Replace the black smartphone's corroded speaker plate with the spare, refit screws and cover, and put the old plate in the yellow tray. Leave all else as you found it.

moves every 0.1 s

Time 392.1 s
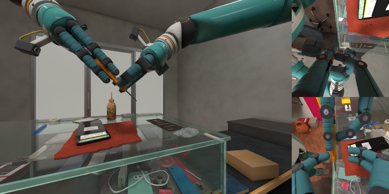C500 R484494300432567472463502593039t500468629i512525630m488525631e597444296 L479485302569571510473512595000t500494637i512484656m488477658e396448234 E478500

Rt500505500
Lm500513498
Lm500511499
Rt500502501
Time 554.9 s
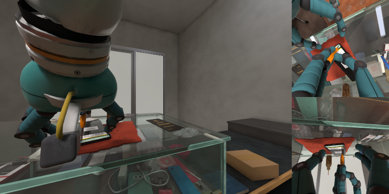C500 R470516294464569562414500450074t500454646i512545647m488545646e539426290 L461503306507600497401508513000t500493636i512479655m488483656e413443246 E478500

L501495503500524500500
L502497506500546500500
L503500506500556500500
L505500506500556499500
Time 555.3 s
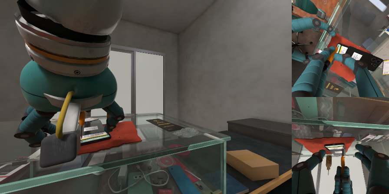C500 R470516294464569562414500450074t500454646i512545647m488545646e539426290 L462501308504600494430507571000t500493636i512479655m488483656e416446249 E478500

L506500505500556499500
L506500503500557500500
L506500501500558500500
L506500500500558500500
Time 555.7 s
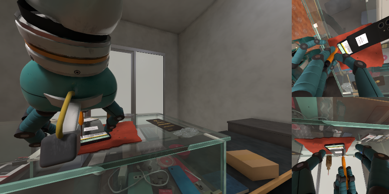C500 R470515294464569562414500450074t500454646i512545647m488545646e539426290 L464501309498600493509507599000t500493637i512479655m488484656e420449253 E478500

L507500499500557500500e505501503
L506500498500557500500e503500501
L506499496499557500500
L505500495499556500500
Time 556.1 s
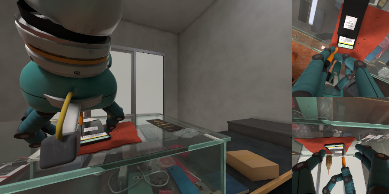C500 R470516294463569562414500450074t500454646i512545647m488545646e539427290 L467501308493600497581508558000t500493637i512479655m488484656e421450254 E478500

L503501494499557499500
L501500494500557499500
L500500493500556499500
L499500493499556500500
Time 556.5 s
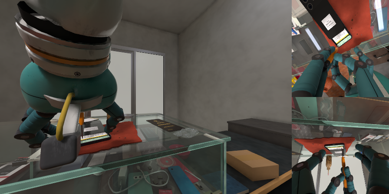C500 R470516294464569562414500450074t500454646i512545647m488545646e539427290 L467501305494600504597507477000t500493636i512479655m488484656e417453253 E478500

L498500494499557500500
L496500495500557500500
L495500495499557499500
L494500496499556499500
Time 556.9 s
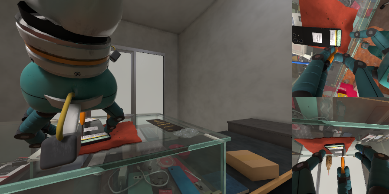C500 R470516294463569562414500450074t500454646i512545647m488545646e540427290 L466501303498600507547507412000t500493637i512479655m488484656e412456250 E478500

L494500497499557500500e489505495
L493499499500558500500
L494499501500558500500
L494500501499553500500
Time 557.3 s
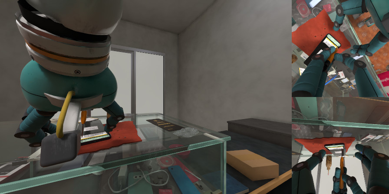C500 R470515294464569562414500450074t500454646i512545647m488545646e539426290 L463501302504600507464508407000t500493637i512479655m488484656e408459249 E478500

L496501501499533500500
L498502501
L500501500500502500500
hold
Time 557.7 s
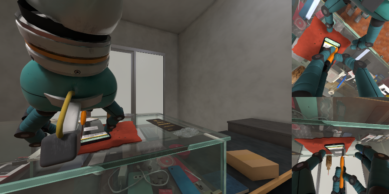C500 R470515294464569562414500450074t500454646i512545647m488545646e539426290 L462501302505600505446507416000t500493637i512479655m488484656e407461249 E478500

hold
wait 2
L501502500
L501503500
L501503500
